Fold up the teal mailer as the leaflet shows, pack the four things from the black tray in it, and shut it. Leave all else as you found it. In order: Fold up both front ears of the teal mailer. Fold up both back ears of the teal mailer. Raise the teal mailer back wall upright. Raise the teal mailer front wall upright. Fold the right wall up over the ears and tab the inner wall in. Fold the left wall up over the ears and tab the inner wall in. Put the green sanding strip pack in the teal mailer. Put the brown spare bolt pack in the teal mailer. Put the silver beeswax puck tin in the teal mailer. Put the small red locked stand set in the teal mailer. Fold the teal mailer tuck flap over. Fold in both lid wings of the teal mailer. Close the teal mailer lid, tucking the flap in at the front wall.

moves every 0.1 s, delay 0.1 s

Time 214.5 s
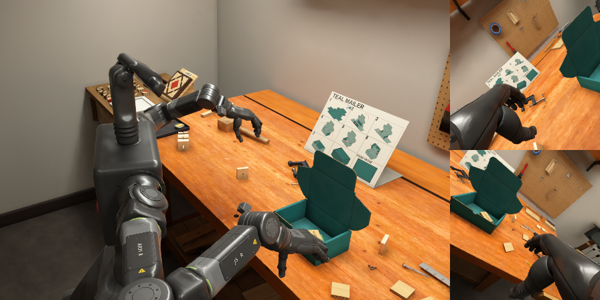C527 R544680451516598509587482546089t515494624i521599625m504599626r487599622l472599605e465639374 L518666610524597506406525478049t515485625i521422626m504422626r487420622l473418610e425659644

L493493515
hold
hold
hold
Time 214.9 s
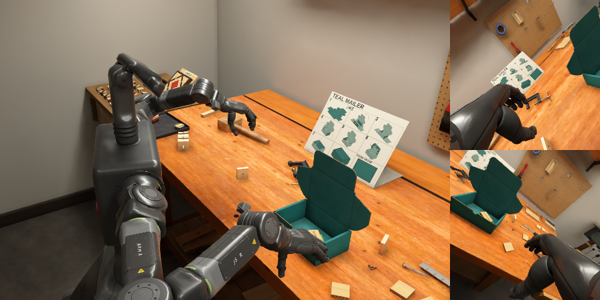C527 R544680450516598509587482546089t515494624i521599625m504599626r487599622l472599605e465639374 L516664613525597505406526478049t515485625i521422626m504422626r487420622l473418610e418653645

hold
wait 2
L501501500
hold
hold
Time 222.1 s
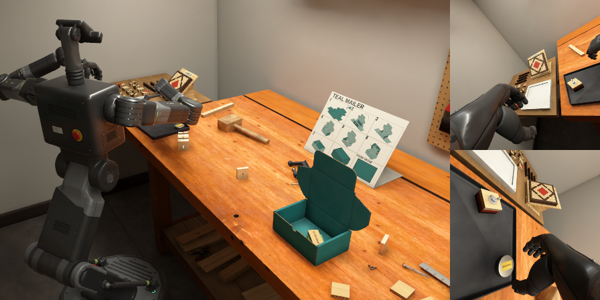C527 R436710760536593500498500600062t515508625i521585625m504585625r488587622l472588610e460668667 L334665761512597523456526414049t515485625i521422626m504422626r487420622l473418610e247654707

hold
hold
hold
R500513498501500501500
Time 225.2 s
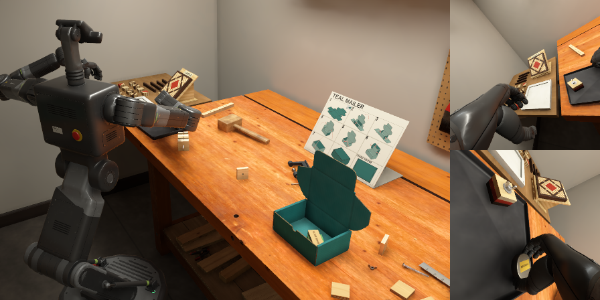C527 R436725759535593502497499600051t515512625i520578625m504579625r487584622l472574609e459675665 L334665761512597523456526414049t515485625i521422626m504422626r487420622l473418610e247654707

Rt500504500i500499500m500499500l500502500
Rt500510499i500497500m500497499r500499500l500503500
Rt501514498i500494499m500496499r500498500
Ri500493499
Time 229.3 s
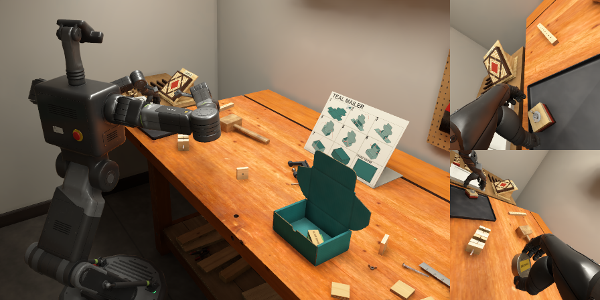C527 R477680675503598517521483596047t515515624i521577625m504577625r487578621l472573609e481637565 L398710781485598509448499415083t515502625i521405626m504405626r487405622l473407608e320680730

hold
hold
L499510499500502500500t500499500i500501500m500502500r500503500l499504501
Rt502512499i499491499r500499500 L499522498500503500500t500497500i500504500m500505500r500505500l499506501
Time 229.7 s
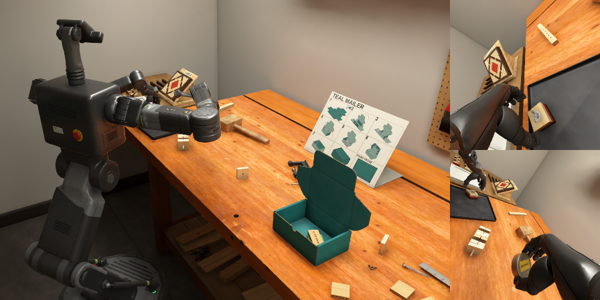C527 R477680675503598517521483596047t515515624i521577625m504577625r487578621l472573609e482637566 L398710781485598509448500415083t515502625i521405626m504405626r487405622l473407608e320680730

L498529498500503500500l499506501
L498526499t500497500i500503500m500505500r500505500l499501499
L498521499t500497500i500503500m500505500r500505500l499498499
L499514499i500503500m500505500r500505500l499497498
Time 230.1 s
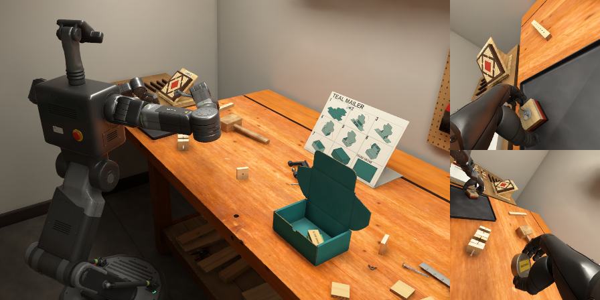C527 R477680675503598517521483596047t516515624i520577625m504577625r487577621l472573609e482637566 L398720780485598509445499416074t515498625i521409626m504410626r487411622l473417611e318684728

L500506500t500497500i500503500m500505500r500505500l499497498
Li500503500m500505500r500505500l499497498
Rt500513499m501496500r500499500 L499500500t500498500i500503500m500505500r500505500l499492498
Lt500497500i500504500m500505500r500505500
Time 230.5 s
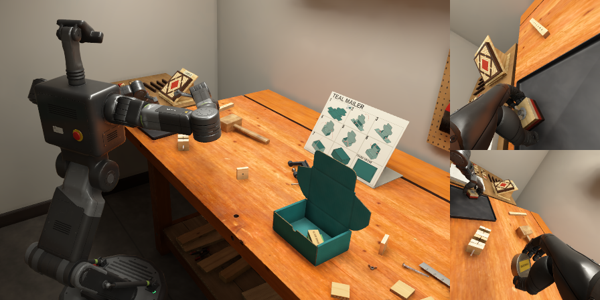C527 R477680675503598517520483596047t516515624i520577625m504577625r487577621l472573609e482637566 L398723780485598509445499416065t515495625i521413626m504417626r487418622l473417611e318686728

Lm500505500r500505500
Lt500497500i500504500m500505500r500505500
Lt500497500i500504500m500506500r500505500
Lt500497500i500504500m500506500r500505500
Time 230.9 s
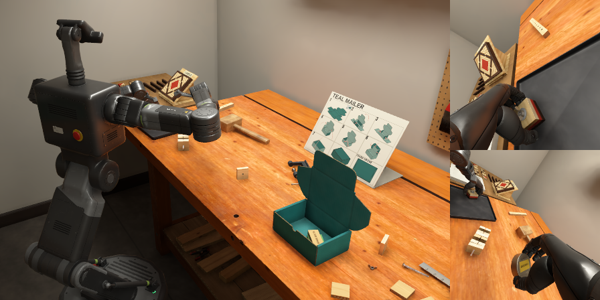C527 R477680675503598517521483596047t516515625i520577625m504577626r487577621l472573609e482637566 L398723780485598509445500416057t515492625i521418626m504424626r487424622l472410609e318686727

Lt500497500i500504500m500506500r500505500
Lt500496500i500505500m500506500r500505500
Lt500501500i500505500m500501500r500505500
Li500506499m500500499r500505500
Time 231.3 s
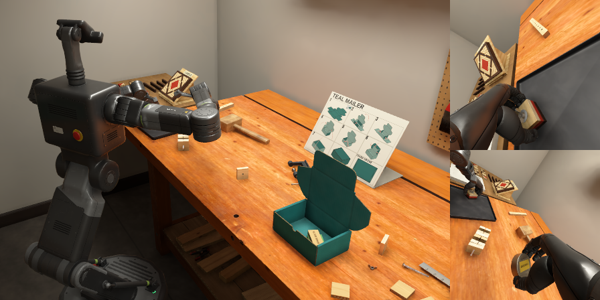C527 R477680675503598517521483596047t516515625i520577625m504577626r487577621l472573609e482637566 L398723780485598509445499416051t515491625i521422626m504428626r487429622l472410609e318686727

Li500506499r500501500
L499493500i500505500r500499500
L499483500t499500499i500504500e499492505
L498471500t500497500i500499500m500501500r500501500e498488508
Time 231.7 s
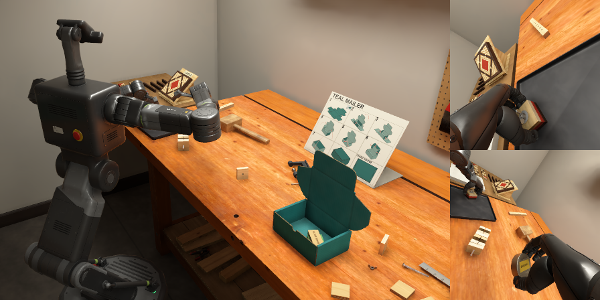C527 R477680675503598517521483596047t516515625i520577625m504577626r487577621l472573609e482637566 L398722780485598509445499416050t516493625i521428625m504428625r487430622l472410609e318685728

L495463499501500499500t500491500i500501500m500502500e496486509
L486460496501500498500t501485499i500506499m500505499r500503499
L474461493501499497500t500486499i500508499m500505499
L463464490501499496500t499499500i500501500m500501500r500503500l501502500
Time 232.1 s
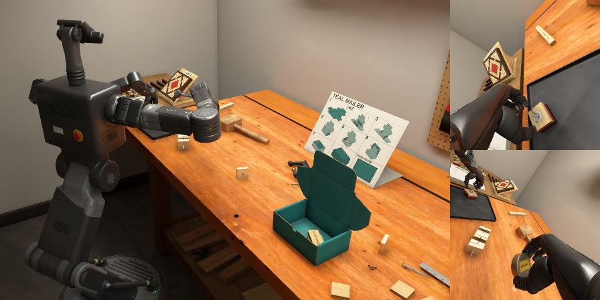C527 R477680675503598517521483596047t516515625i520577625m504577626r487577621l472573609e482637566 L394707779487599511445502416032t516480624i521433625m504432624r487432621l472410609e313680731

L455467488502498495500t499498501i500502501m500503501r500504500l501504500
Rt499513498m500496499r500499500 L452468487502498494500t499497501i500502501m500503501r500504500l500504500
L451469487502498494500t500495500i500504500m500504500r500505500l500505500
L451468487502498494500t500494500i500506500m500505500r500505500l500505500
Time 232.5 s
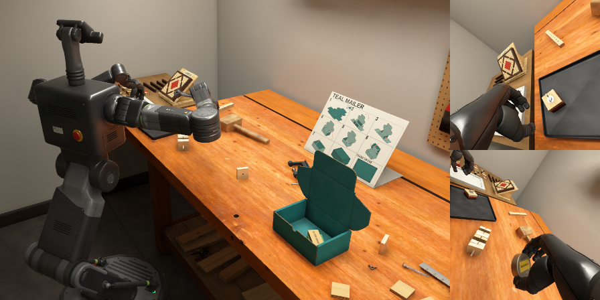C527 R476680675503598517520482596047t515515625i520577625m504577626r487576621l472573609e481637566 L377694774494599514448509415027t515477625i521436625m504435625r487437621l472415609e296679730

L451468487502498494500t500494500i500505500m500505500r500505500l500505500
L452469487502498494500i500505500m500505500r500505500l500505500e450484490
L452469487502498494500t500494500i500506500m500505500r500505500l500505500
L451468487502498494500t500494500i500506500m500505500r500505500l500505500
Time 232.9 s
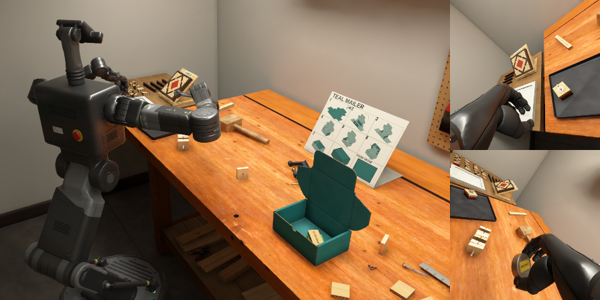C527 R476680675503598517520482596047t514515625i520577625m504577626r487576621l472573609e481637566 L360682768502598518451516414014t515471625i521442626m504441625r487443622l472422609e277674725

L451468487502498495500t500494500i500506500m500505500r500505500l500505500
R499499500t502513498r500499500 L451468487502498495500t500494500i500506500m500505500r500504500l500505500
L453470488502499494500t500494500m500505500l500505500
L459474489502499495500t500494500l500505500
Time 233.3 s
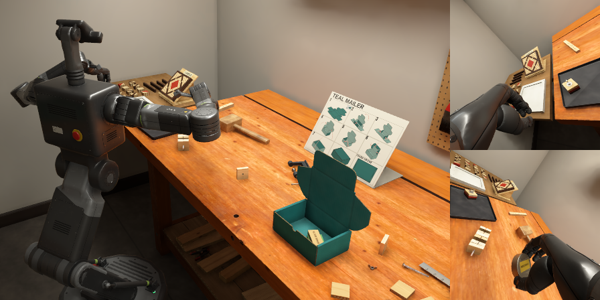C527 R476680675503598517520483596047t515515625i520577625m504577626r487575621l472573609e481637566 L344672763508597521454522414002t515464625i521448626m504447625r487448622l472428609e262667719

L470480492501499496500t500494500l500505500
L483487495t500495498i500502499m500502499l500508500
L493494499t501492497i500504498m500502499l500512500
L499499501500500500500t501494497l501514500
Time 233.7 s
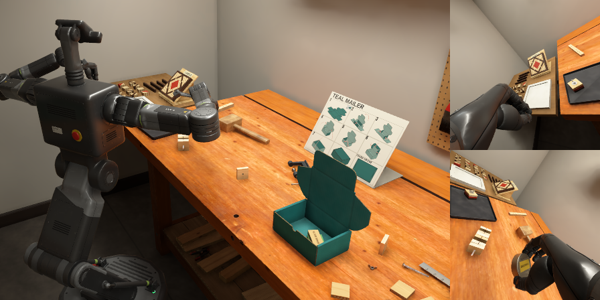C527 R476680675503598517520482596047t515515624i520577625m504577626r487575621l472573609e481637566 L333665759512597523456526414000t515460625i521449626m504450625r487449621l472435609e246653707

Lt500496499i500503499l501510500
hold
hold
hold
L501500501
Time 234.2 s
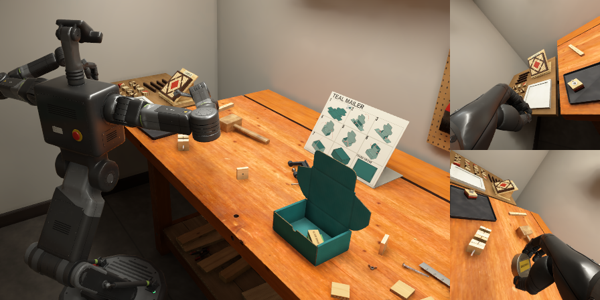C527 R476680675503598517520482596047t515515624i520577625m504577626r487575621l472573609e481637566 L333665759512597523456526414000t515459624i521449626m504450625r487449621l473447609e246652706

hold
hold
hold
L516511506499500502500m500499500l500499500
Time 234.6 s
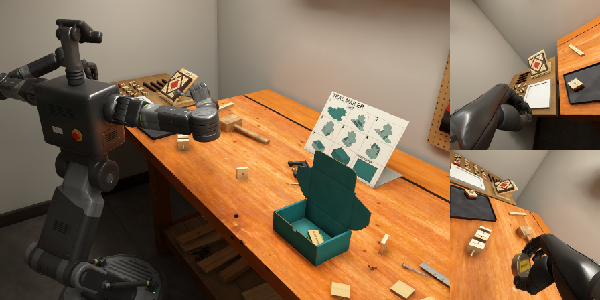C527 R476680675503598517520482596047t515515624i520577625m504577626r487575621l472573609e481637566 L333665760512597523456526414000t515459624i521449626m504450625r487449621l473447609e246652706

L533522510498501505500t500507501i500492502m499489503r499489502l497490502
L548531512497502507500t500527502i501474503m499475503r499475503l497471502
L551531513497502508500t501538501i501461501m500459501r499459500l500461497
L549531512497502507500t500535499i499470499m501467499r501468498l502470495
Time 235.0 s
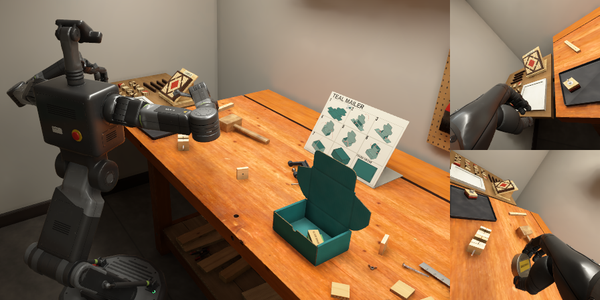C527 R476680675503598517520483596047t515515624i520577625m504577626r487575621l472573609e481637566 L348675764505598519453519414040t515481627i522426629m503426628r486425624l469421612e265669720

L547530511497502507500i499479497m501480498
L546530511497502507500m500492498r501492498l501493498
L547530511497502507500
L547531512498502507500r500498500
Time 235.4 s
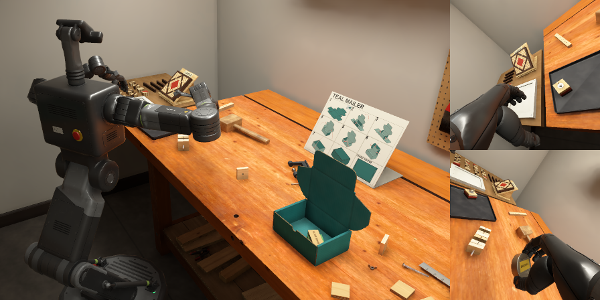C527 R476680675503598517521482596047t515515624i520577625m504577626r487575621l472573609e481637566 L365687769496599514449510415081t515501625i521405626m504405626r487405621l472404606e285676728

L546531512498501506500
L546531512497501506500
L545531512497501505500
L544531512498501504500
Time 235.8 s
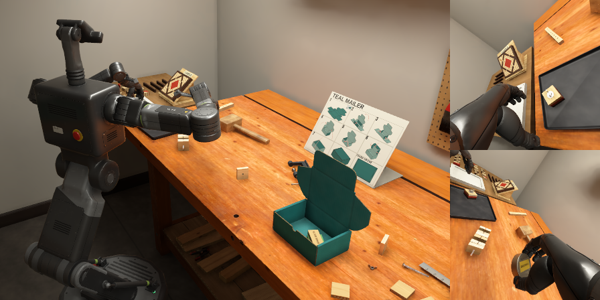C527 R476680675503598517521483596047t515515624i520577625m504577626r487575621l472573609e481637566 L383699774488599510447502415082t515502625i521405626m504405625r487404622l472403606e304679731

L541531511500501503500
L532525508500501501500
L521518506
L510509504
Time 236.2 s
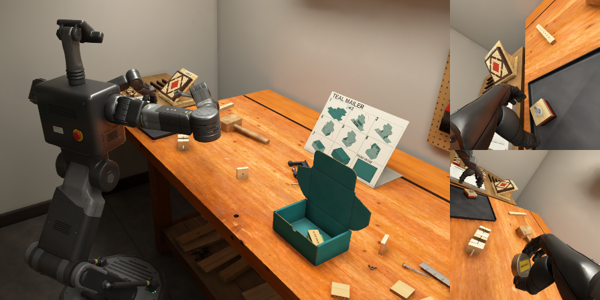C527 R477680675503598517521483596047t515515624i520577625m504577626r487575621l472573609e481637566 L395708778484598509446499416082t515502625i521405626m504405625r487404622l472403606e316681731

hold
hold
hold
hold
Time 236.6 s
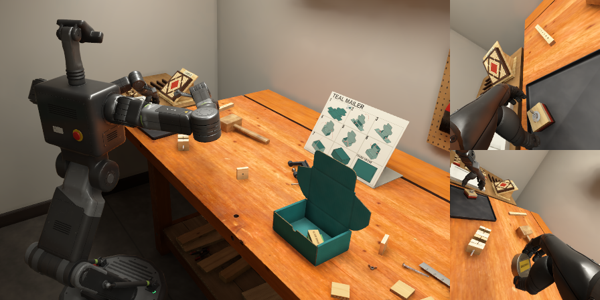C527 R476680675503598517520483596047t515515624i520577625m504577626r487575621l472573609e482637566 L397710778485598509446500416082t515502625i521405626m504405625r487404622l472403606e318681730

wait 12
Rt500513499i500491499r500499500 L498499500
hold
L498499499
hold
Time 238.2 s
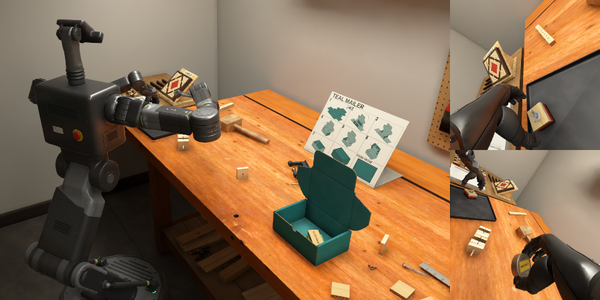C527 R476680675503598517521483596047t515515625i521577626m504577626r487574621l472573609e481637566 L397710778485599509446500416082t515502625i521405626m504405625r487404622l472403606e318681730

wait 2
L499510500t500496500i500503500m500505500r500505500l500501501e498502500
L499521500e497506498
L498529500t500496500i500503500m500505500r500505500l500502501
L498527500t500496500i500503500m500505500r500505500l501505502
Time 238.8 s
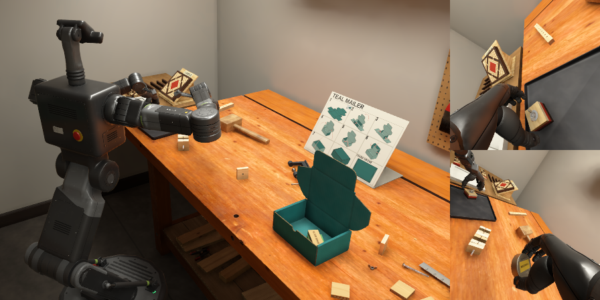C527 R476680675503598517521483596047t515515625i521577626m504577626r487574621l472573609e481637566 L397715778485598509446500416075t515498625i521408626m504409625r487408622l472405607e317683729

L499521500i500503500m500505500r500505500l500505502
L499513500t500496500i500503500m500505500r500505500
L499506500t500497500i500503500m500505500r500505500l500505501
Lt500497500i500503500m500505500r500505500
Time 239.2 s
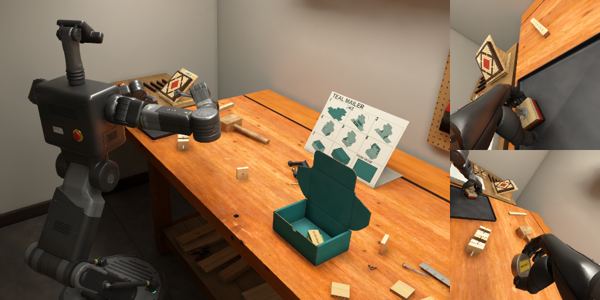C527 R476680675503598517520483596047t515515625i521577626m504577626r487574621l472573609e481637566 L397722778485599509446500416068t515495625i521411626m504414625r487413622l472410609e317686728

Lt500497500i500504500m500505500r500505500l500503500
L499499500t500496500m500505500r500505500l500503500
Li500504500m500505500r500505500l500504500
Lt500496500i500504500m500505500r500505500l500504500
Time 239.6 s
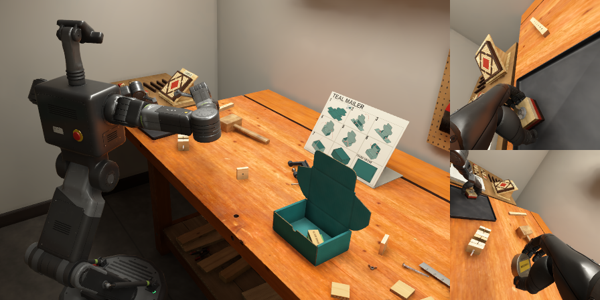C527 R476680675503598517521483596047t515515625i521577626m504577626r487574621l472573609e481637566 L397723778485598509446500416058t515491625i521415626m504421625r487420622l472416610e316686728

Lt500496500i500504500m500505500r500505500l500503500
Lt500496500i500504500m500505500r500505500l500503500
Lt500501500i500505500m500501500r500505500l500503500
Li500505500r500502500l500503500
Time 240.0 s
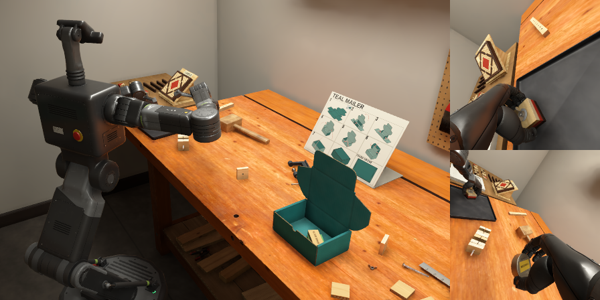C527 R476680675503598517521483596047t515515625i521577626m504577626r487574621l472573609e481637566 L397723778485599509446500416051t515488625i521419626m504425626r487425622l472420610e316686728

Li500505500r500499500l500503500
Li500506500l500503500
Li500506500l500503500
Rt502513498r500499500 L499493500t500496499i500502499m500502499r500501500l500505500
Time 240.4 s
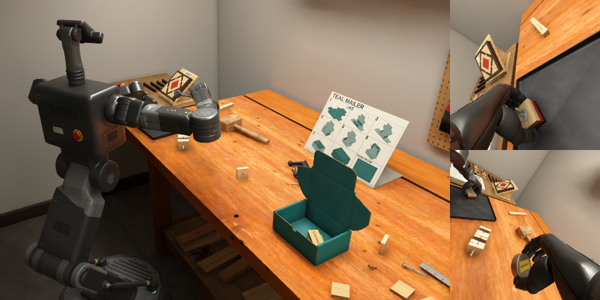C527 R476680675503598517521483596047t515515625i521577626m504577626r487574621l472573609e481637566 L397723778485599509446500416050t515490625i521425626m504425626r487426622l472424610e316686728

L499482500t501487499i500505499m500504499l500505500
L497468500t501479498i499508498m500505499r500503499
L492458499501500499500t501478497i499511498m500505499
L481456495501499498500t501478496i499513497m500508498r501503499l500502500
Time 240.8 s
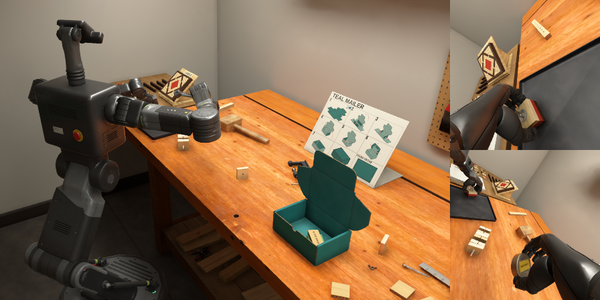C527 R477680675503598517521483596047t516515625i521577626m504577626r487573621l472573609e481637566 L397715778485599509446500416046t515487624i521426626m504426625r487427621l472429610e316683730

L467458492502499496500i500514497l500502500
L455461489502498495500e455492504
L449463487502499494500r500502500
L447464487502498493500
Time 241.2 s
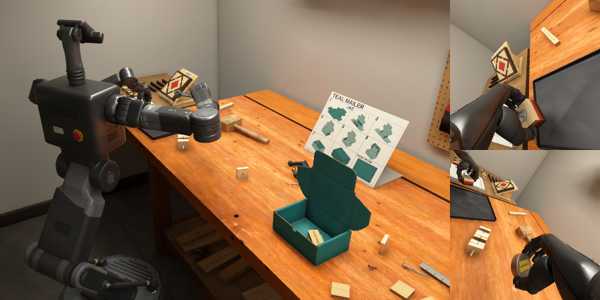C527 R477680675503598517520483596047t516515625i521577626m504577626r487573621l472573609e482637566 L387701775490599512447505415046t516487624i521426625m504427625r488427621l472431610e306681731

L446465487503498493500
L447465487503498494500
L446464486502499494500
L446464486502499494500
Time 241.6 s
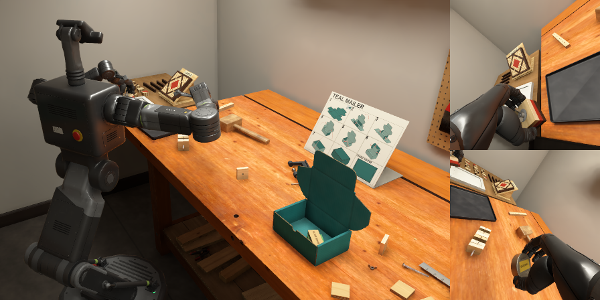C527 R476680675503598517520483596047t516515625i521577626m504577626r487573621l472573609e481637566 L367688770498599516450513414046t516487624i521426625m504427625r488427621l472431610e286677728

L447465487502498493500
Rt500513498r500499500 L447465488502498493500
L448466488502498493500e438462468
L454469489502499495500
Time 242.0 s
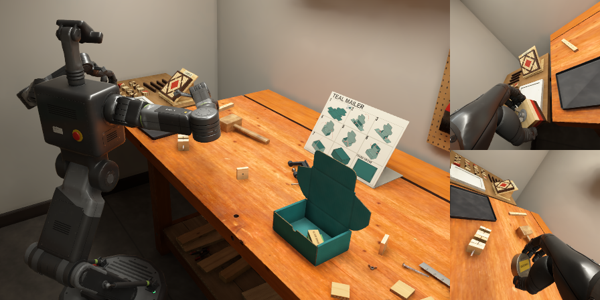C527 R476680675503598517520482596047t516515625i521577626m504577626r487573621l472573609e481637566 L348675764506598520453521414046t516487624i521426625m504427625r488427621l472431610e264669720

L464475491502499496500
L479484494
Lt499478497
hold
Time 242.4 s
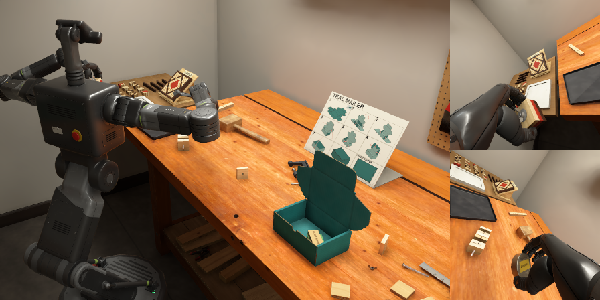C527 R476680675503598517520482596047t515515625i521577626m504577626r487572621l472573609e481637566 L334665760512597523456526414046t516487624i521426625m504427625r488427621l472431610e247653707

hold
L500500502
hold
B499497499
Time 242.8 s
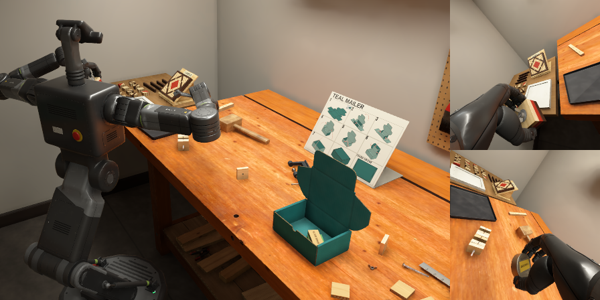C527 R476680675503598517521482596047t515515625i521577626m504577626r487572621l472573609e481637566 L333665760512597523456526414046t514487624i521427625m504427625r488427622l472431610e246653706

B497492496
B495485493
B493479491
Lt502478496m501507498 B491474488
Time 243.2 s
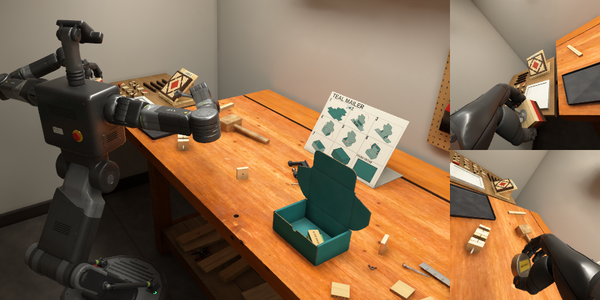C527 R478680672503598517521483596047t515515625i521577626m504577626r487572621l472573609e483637562 L336665758512597522455525414046t514487624i521427625m504427625r488427622l472431610e249653705

B488468485
B486463483
B485458481
B483454479
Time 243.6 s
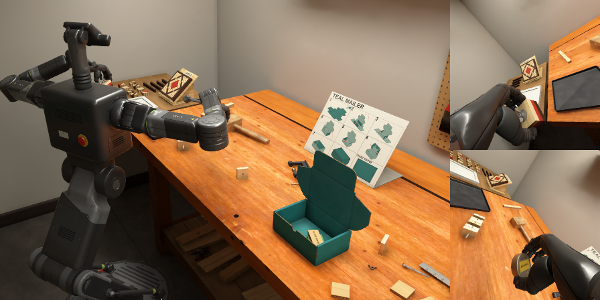C527 R491680654504598517526483595047t515515625i521577626m504577626r487572621l472573609e491637542 L354665747513597522451525417046t515487624i521427625m504427625r488427622l472431610e266653697

L501499499 B481449477
B480446475
B479442473
B477439472
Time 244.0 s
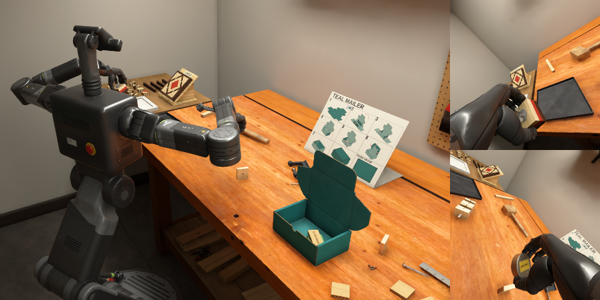C527 R508680627505598517533483593047t515515625i521577626m504577626r487572621l472573609e501637514 L377665729515597521445525420046t515487624i521427625m504427625r488427622l472431610e287652686

B476437471
B475434470
B475433469
B474432469
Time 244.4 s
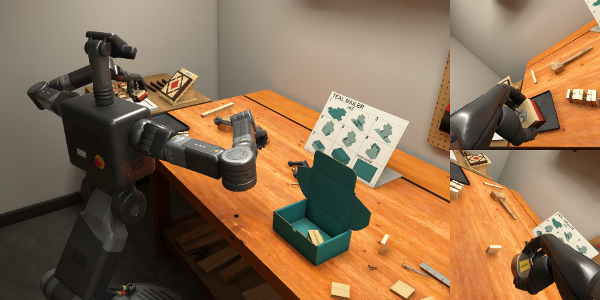C527 R524680597506598516540483590047t515515625i521577626m504577626r487572621l472573609e507637489 L402665709516597520439525425046t515487624i521427625m504427625r488427622l472431610e305652674

B474432468
B475432469
B475433468
B475434469
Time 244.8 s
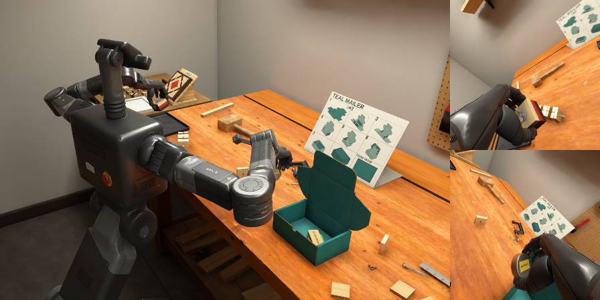C527 R543680553508598516549482586047t515515625i521577626m504577626r487572621l472573609e515637443 L432665677518597518432525431046t515487624i521427625m504427625r488427622l472431610e336652651

B475436470
B477437472
L499500502500500499500 B477439472
B479443474
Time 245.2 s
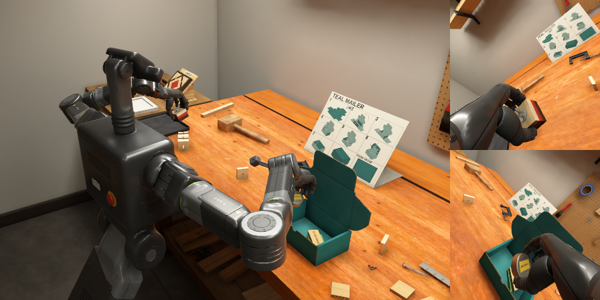C527 R553680520509598515555482581047t515515625i521577626m504577626r487572621l472573609e517637417 L453665652519597517427525437046t515487624i521427625m504427625r488427622l472431610e352652636

B480446475
B482450477
B483455479
B485460481
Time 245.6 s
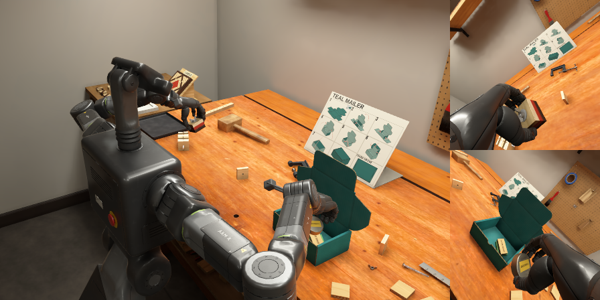C527 R562680484510598514562482577047t515515625i521577626m504577626r487572621l472573609e517637381 L473665624521597515422526443046t515487624i521427625m504427625r488427622l472431610e371652614

B487465484
B489469486
B491475489
L500500502 B494481491
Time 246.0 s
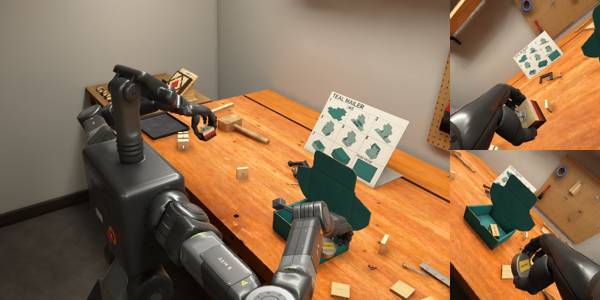C527 R565680463511598514565482574047t515515625i521577626m504577626r487572621l472573609e516637364 L482664607522597514419526447046t515487624i521427625m504427625r488427622l472431610e380652603

B496487494
B498494497
hold
hold
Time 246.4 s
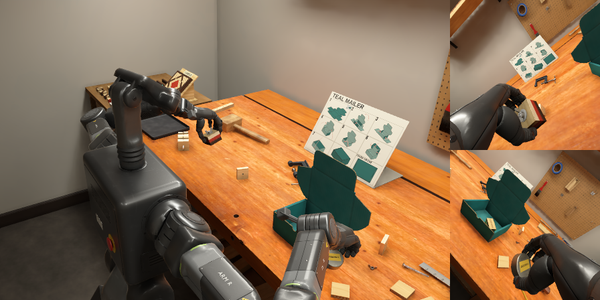C527 R566680457511598514566482573047t515515625i521577626m504577626r487572621l472573609e515637360 L486664602522597514419526448046t515487624i521427625m504427625r488427622l472431610e382652600

hold
hold
hold
R502506522496498498500
